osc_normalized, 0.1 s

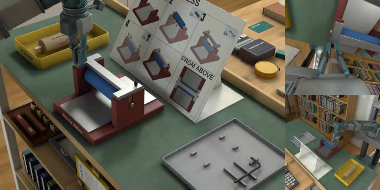R 615 -138 143, 0 0 -100, 32 -95 0, 9. Base. Camera 70 -1090 832, 50 62 -60, 78 -62 0

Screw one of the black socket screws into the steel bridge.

[0.000, 0.000, 0.000, 0.000, 0.000, -0.038, 1.00, 0.000, 0.000, 0.000]
